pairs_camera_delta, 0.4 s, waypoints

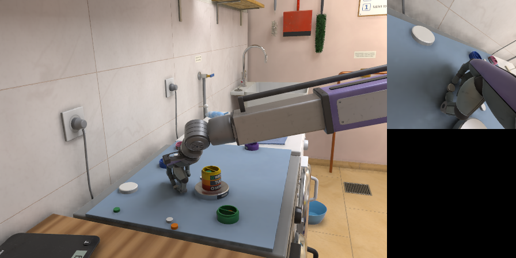R -49 186 962, 5 96 28, -49 -22 84, 9, tips 17 28 104, 18 67 105, 6 36 87, -9 31 78, -18 32 70. Base. Camera 1307, -4 -96 -28

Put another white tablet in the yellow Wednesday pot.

position x=+0 y=+3 z=+1 rotation rx=+0.0 ry=+0.0 rz=+0.1 grip=-5 thumb thumb_x=+0 thumb_y=+4 thumb_z=+0 index index_x=+0 index_y=-4 index_z=+0 middle middle_x=+0 middle_y=+0 middle_z=+0 ring ring_x=+0 ring_y=+0 ring_z=+0 little little_x=+0 little_y=+0 little_z=+0 | base forward=+0 left=+0 turn_left=+0.0
